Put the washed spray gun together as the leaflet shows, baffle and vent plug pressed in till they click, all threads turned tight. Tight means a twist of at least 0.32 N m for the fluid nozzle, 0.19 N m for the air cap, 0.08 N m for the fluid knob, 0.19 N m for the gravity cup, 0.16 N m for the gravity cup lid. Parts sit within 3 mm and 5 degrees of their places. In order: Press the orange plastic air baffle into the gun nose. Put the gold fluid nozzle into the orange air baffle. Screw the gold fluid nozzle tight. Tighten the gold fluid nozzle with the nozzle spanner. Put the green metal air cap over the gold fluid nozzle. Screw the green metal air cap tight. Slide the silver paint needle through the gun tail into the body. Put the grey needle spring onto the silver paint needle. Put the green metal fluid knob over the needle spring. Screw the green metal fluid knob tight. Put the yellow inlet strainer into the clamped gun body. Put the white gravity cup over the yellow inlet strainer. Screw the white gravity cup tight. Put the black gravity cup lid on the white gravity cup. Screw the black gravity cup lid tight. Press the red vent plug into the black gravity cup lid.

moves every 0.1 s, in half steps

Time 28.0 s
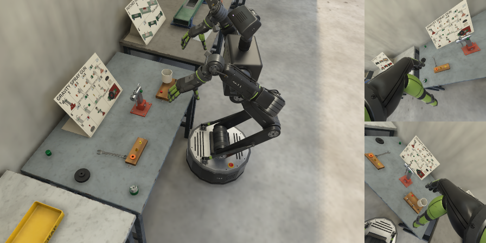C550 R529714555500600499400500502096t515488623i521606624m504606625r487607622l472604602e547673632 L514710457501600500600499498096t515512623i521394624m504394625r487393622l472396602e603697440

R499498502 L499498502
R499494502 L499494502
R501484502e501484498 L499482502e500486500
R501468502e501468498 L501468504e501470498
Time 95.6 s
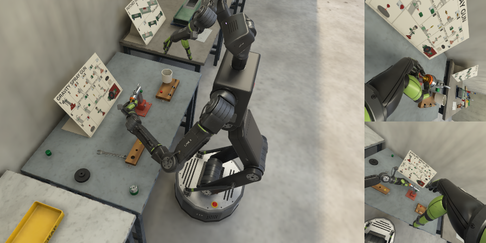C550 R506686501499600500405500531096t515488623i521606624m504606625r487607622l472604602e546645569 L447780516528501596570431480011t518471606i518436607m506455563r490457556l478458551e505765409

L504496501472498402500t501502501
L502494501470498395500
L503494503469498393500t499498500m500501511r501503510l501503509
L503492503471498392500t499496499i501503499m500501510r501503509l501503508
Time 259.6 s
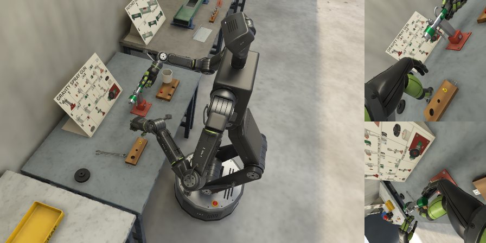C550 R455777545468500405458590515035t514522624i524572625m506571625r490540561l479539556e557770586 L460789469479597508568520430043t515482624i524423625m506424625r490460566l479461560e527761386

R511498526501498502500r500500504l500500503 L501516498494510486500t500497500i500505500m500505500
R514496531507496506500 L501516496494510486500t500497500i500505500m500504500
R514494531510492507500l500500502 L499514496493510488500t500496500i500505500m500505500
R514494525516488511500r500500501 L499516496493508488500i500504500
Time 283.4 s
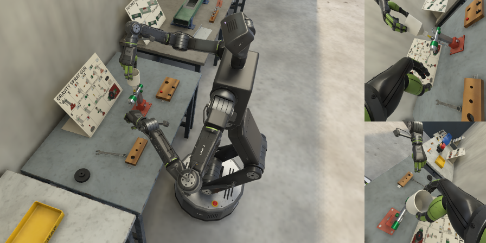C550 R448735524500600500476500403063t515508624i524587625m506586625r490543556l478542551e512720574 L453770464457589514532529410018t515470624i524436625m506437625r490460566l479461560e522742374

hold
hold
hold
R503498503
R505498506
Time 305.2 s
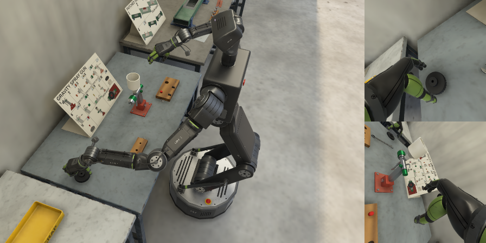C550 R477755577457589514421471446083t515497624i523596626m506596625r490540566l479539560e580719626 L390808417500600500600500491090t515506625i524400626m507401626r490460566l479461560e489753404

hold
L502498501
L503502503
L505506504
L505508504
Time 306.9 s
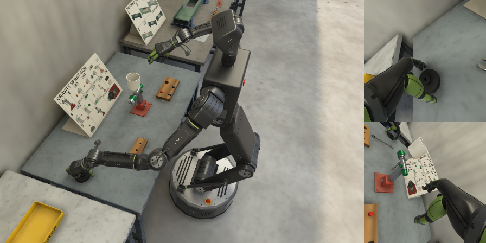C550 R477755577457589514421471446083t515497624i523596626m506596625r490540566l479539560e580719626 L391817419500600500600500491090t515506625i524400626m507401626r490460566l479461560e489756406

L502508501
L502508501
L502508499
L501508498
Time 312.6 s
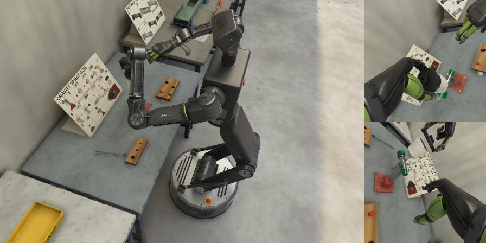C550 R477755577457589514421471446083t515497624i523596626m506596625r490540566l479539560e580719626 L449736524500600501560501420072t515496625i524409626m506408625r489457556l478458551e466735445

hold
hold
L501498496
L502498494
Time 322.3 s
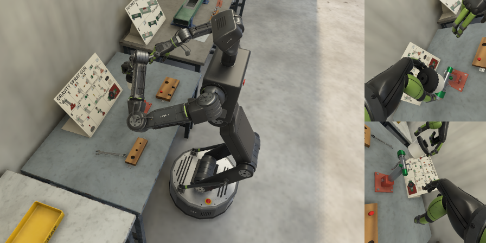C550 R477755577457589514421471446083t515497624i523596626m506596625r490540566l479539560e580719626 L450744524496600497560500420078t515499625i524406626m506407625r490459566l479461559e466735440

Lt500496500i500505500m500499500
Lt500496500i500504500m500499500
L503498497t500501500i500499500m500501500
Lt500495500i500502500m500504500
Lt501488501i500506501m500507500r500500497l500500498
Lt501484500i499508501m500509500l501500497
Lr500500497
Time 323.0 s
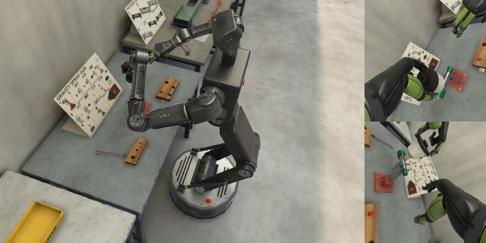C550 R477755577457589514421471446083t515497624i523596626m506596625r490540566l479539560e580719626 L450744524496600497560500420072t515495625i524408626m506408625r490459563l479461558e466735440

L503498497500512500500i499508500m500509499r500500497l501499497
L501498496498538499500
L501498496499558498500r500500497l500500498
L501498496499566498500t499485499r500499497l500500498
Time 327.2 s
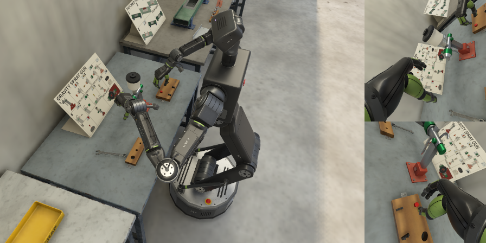C550 R484799570499600500411499455029t515524624i524568625m506568625r491540566l479539560e568736621 L442752473459590514527527408088t516505625i524402626m506402625r490459566l479461560e501736380

R502534501t500506499i500496499m500496499r500500499l500500499 L499516481503494505500
R502524501t500502500i500498500m500499500r499500500 L500506494
R502512501500500500500t500508498i500496499m500496498r500500498l500500498
Rt500499500i500502500m500502500r500500501l500500501
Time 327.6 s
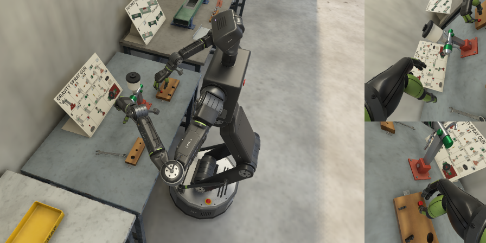C550 R484805570500600500411500455022t515529624i524565625m506565625r490540565l479539559e568738620 L441754471457589514529529409088t516505625i524402626m506402625r490459566l479461560e504734378

Rr500500501l500500501
R502498499
Rt500498501 L502498499
R500500500
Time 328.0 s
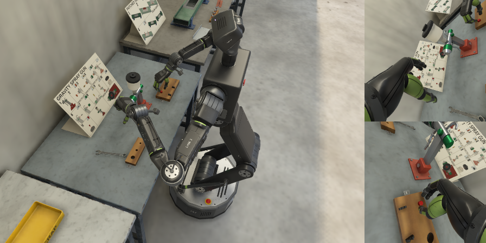C550 R484805570500600500411500455026t515526624i524567625m506567625r490540566l478539560e568738620 L441754470457589514529529409088t516505625i524402626m506402625r490459566l479461560e504734377

R499502502
R499504502
R499508504
R499508504
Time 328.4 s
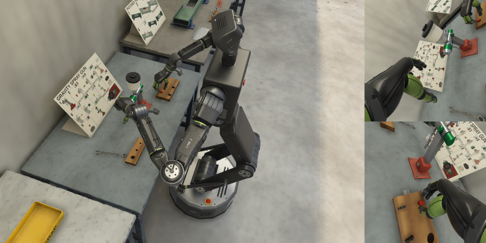C550 R483807571500600500411500455026t515526624i524567625m506567625r490540566l478539560e568739620 L441754470457589514529529409088t516505625i524402626m506402625r490459566l479461560e504734377

R499508502
R500508500
R502510501e494498500
R502508501
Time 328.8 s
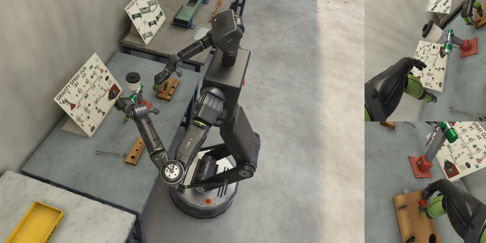C550 R483809571500600500411500455026t515526624i524567625m506567625r490540566l478539560e567739620 L441755470457589514529528409088t516505625i524402626m506402625r490459566l479461560e504734377

R502508501
R501508498
R502508501
R502508501
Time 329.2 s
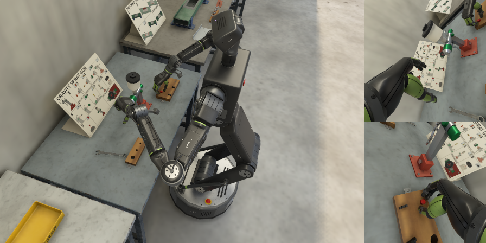C550 R483811571500600500411500455026t515526624i524567625m506567625r490540566l478539560e566740620 L441754470457589514529529409088t516505625i524402626m506402625r490459566l479461560e504734377

R502498501
hold
hold
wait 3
Rt499502500
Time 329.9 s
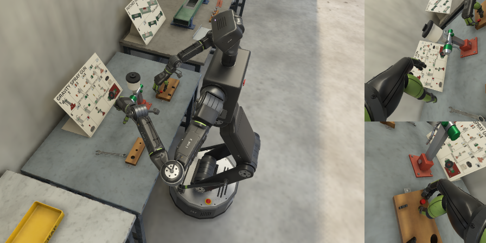C550 R483811571500600500411500455026t515526625i524567625m506567625r490540566l478539560e566740620 L441754470457589514529529409088t516505625i524402626m506402625r490459566l479461560e504734377

Rt500506500i500496501m500496501
hold
Rt500506500i500495500m500495500
Rt500505500i500493500m500494500
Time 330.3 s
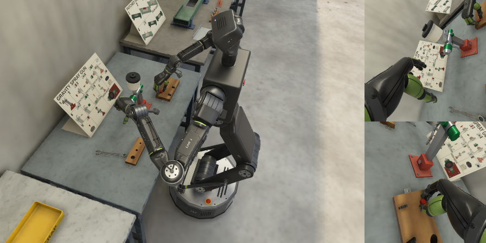C550 R483811571500600500411500455017t515532625i524564626m506563626r490540566l478539560e566739620 L441754470457589514529529409088t516505625i524402626m506402625r490459566l479461560e504734377

Rt500505500i500493500m500494500
Rt500500499i500493500m500494500
Rt500499499i500492499m500494499
Rt500506499i499496499m500498499
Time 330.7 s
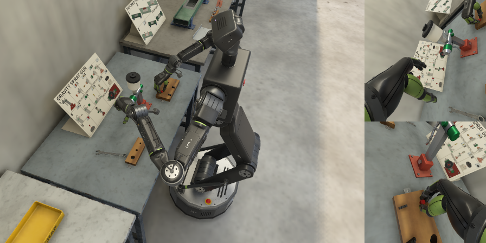C550 R483811571500600500411500455010t515531624i524556626m506556626r490540566l478539560e566739620 L441755470457589514529529409088t516505625i524402626m506402625r490459566l479461560e504734377

Rt501512497i499497498m500498498r500500498l501501498
Rt501516496i499497498m500498498r500500497
Rt502513496m500496498r500500497l501500497
Ri499494498m500494498r500500497l501500497
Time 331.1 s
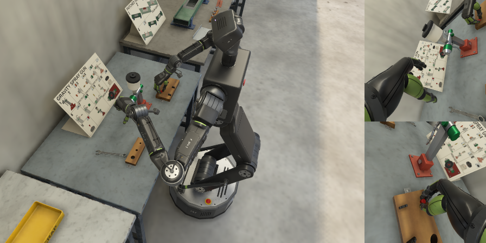C550 R483811571500600500411500455008t515535624i524558626m506558626r490540563l479539557e566739620 L441754470457589514529529409088t516505625i524402626m506402625r490459566l479461560e504734377

Rt502511497r500500497
Rm500494497r500500497l500500498
Rr500500497l500500498
R502496499
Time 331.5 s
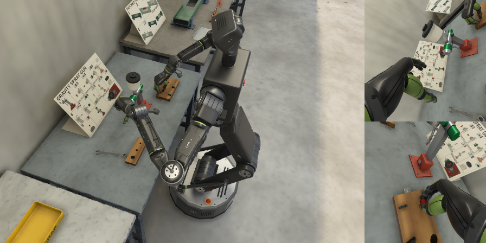C550 R483811571500600500411500455008t515535625i525557626m506558625r490540560l479540554e566739620 L441754470457589514529529409088t516505625i524402626m506402625r490459566l479461560e504734377

R502492499r500501497l500501498
R500482500
R499468498
R496452493i498494498r499501499l500501499
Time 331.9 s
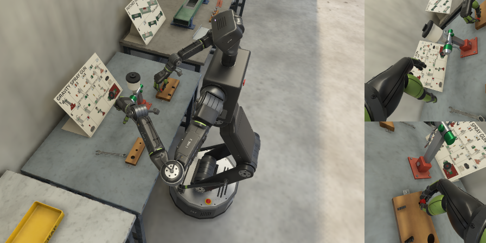C550 R483807571500600500411500455008t515535625i525557626m506558625r490541557l479541552e567738620 L441754470457589514529529409088t516505625i524402626m506402625r490459566l479461560e504734377

R491438487
R486426477
R481414472t502511497r500501499l500501499
R480406469
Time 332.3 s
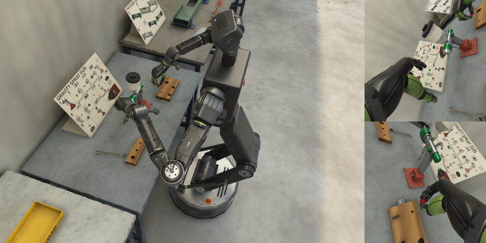C550 R480792566500600500411500455008t515535625i524557626m506558625r490542557l478542551e563735621 L441754470457589514529528409088t516505625i524402626m506402625r490459566l479461560e504734377

R478404467
R477406466
R477404466
R478404467e445472490
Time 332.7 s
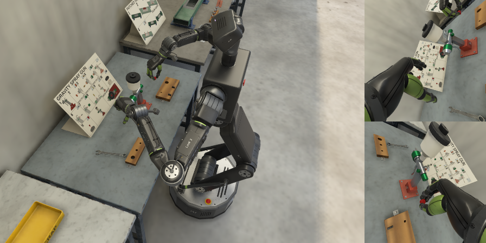C550 R474771559500600500411500455008t515535625i524557626m506558625r490542556l478542551e554731620 L441755470457589514529528409088t516505625i524402626m506402625r490459566l479461560e504734377

R478406467e445466490
R478404467
R478404467
R475410464
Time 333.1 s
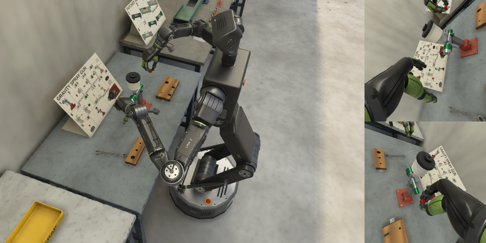C550 R469749551500600500411500455008t515535625i524557626m506558625r490542556l478542551e541724617 L441755470457589514529529409088t516505625i524402626m506402625r490459566l479461560e504734377

R472414459
R466424451
R458436442
R454448435t503512496r500501500
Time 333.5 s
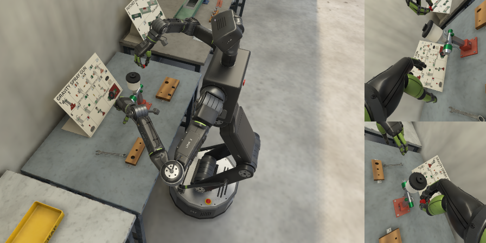C550 R460734540500600500411500455008t515535625i524557626m506558625r490542556l478542551e526716609 L441755470457589514529528409088t516505625i524402626m506402625r490459566l479461560e504734377

R452456428
R455466433
R460478443e455476447
R474496461e473486465
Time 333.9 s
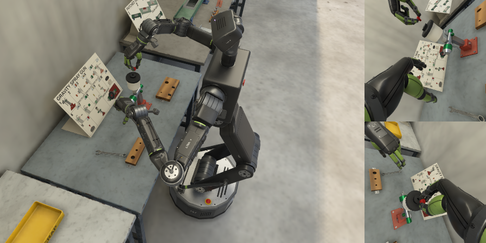C550 R450728526501600500411501455008t516535624i524558626m506558625r490543556l478542551e513710596 L441754470457589514529529409088t516505625i524402626m506402625r490459566l479461560e504734377

R486508477
R496514491
R501514498
R502508501
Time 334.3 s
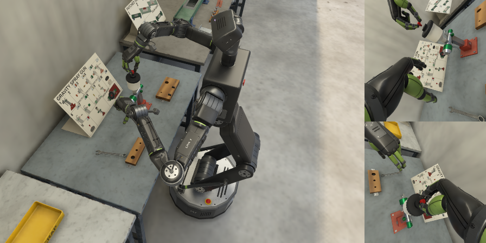C550 R449731523500600500411500455008t516535624i524558626m506558625r490543556l478542551e511711593 L441755470457589514529529409088t516505625i524402626m506402625r490459566l479461560e504734377

hold
hold
R503500503
hold
R503502505
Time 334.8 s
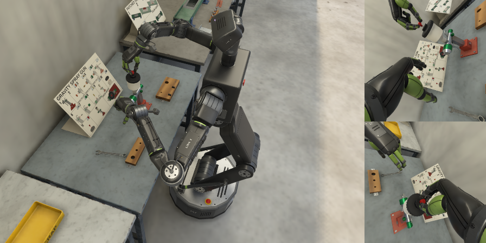C550 R449731524500600500411500455008t516535624i524558626m506558625r490543556l478542551e511711594 L441755470457589514529529409088t516505625i524402626m506402625r490459566l479461560e504734377

R503506505
R503508503
R504508501
R502508501
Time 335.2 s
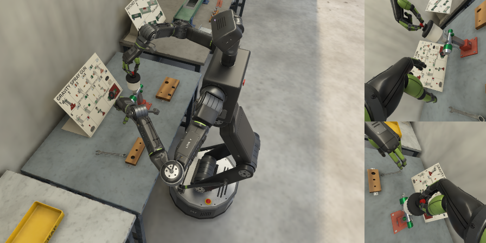C550 R449733524500600500411500455008t516535624i524558626m506558625r490543556l478542551e511712594 L441755470457589514529529409088t516505625i524402626m506402625r490459566l479461560e504734377

R501510502
R503510503t501511497m499495499
R504508501
R504498501
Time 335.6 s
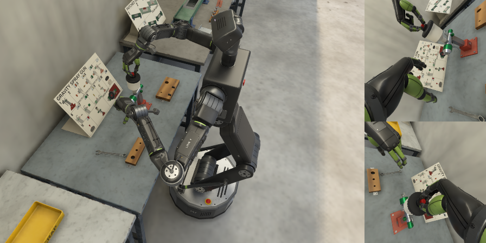C550 R448735524500600500411500455008t516535625i524558626m506557626r490543556l478542551e512713594 L441754470457589514529529409088t516505625i524402626m506402625r490459566l479461560e504734377

hold
hold
hold
hold
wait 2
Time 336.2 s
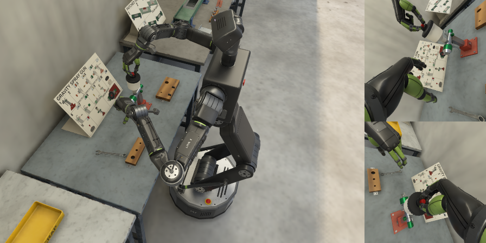C550 R449735524500600500411500455008t516535625i524558626m506557626r490543556l478542551e512713594 L441755470457589514529529409088t516505625i524402626m506402625r490459566l479461560e504734377

Rt502520493i498490496m500492496r500500501l501499501
Rt503528487i497485494m500488493
R502500501t503529487
R502502501m499487493r500500499l500500499
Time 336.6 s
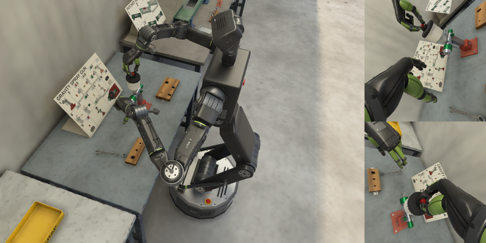C550 R449735524500600500411500455006t515537624i525557626m506558625r490543557l479541552e512713594 L441754470457589514529529409088t516505625i524402626m506402625r490459566l479461560e504734377

R502506501i496485494m499486493
R502508501t504528488
R501512502
R501514502
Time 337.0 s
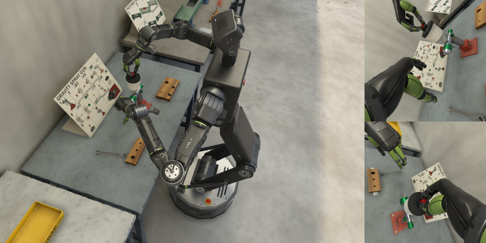C550 R449735524499600500411499455006t515536624i524557626m505557625r490543556l478541551e512714594 L442754470457589514529529409088t516505625i524402626m506402625r490459566l479461560e504734377

R501518502
R501520502
R501498502500500500500
R501498502501500498500
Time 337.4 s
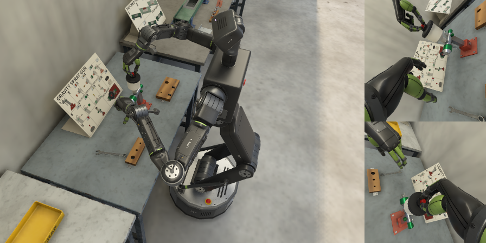C550 R449735524499600499411499455006t515536624i523557626m505557625r490543556l478541551e512714594 L441755470457589514529529409088t516505625i524402626m506402625r490459566l479461560e504734378

hold
hold
hold
hold
Rt503523491i498488496m500489495
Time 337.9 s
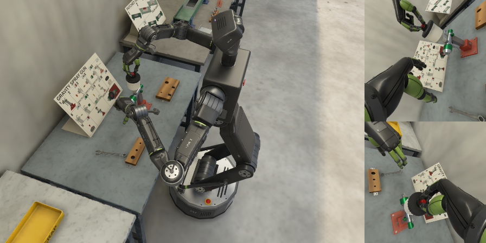C550 R449735524500600499411499455006t515536624i523557626m505557625r490543556l478541551e512714594 L441754470457589514529529409088t516505625i524402626m506402625r490459566l479461560e504734377

R502500501502500499500t501509497i499495498m500496498
Rt500499500i500501500m500501500
Rt500499500i500502500m500502500
Rm500501500
R503500503t500499500i500503500m500503500
Rt500498499i500504500m500503500
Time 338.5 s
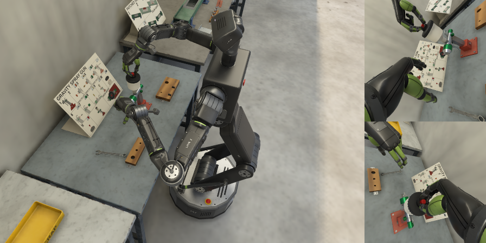C550 R449735524500600500411500455011t515533625i524558625m505559625r490543556l478541551e511713594 L441755470457589514529529409088t516505625i524402626m506402625r490459566l479461560e504734377

Ri500505500m500503500
Rt500496500i499507501m500505500r500500501l500500501
Rt500498500i500507500m500506500r500500503l500499504
Rt501497500i500507500m501506500r500499503l501497504
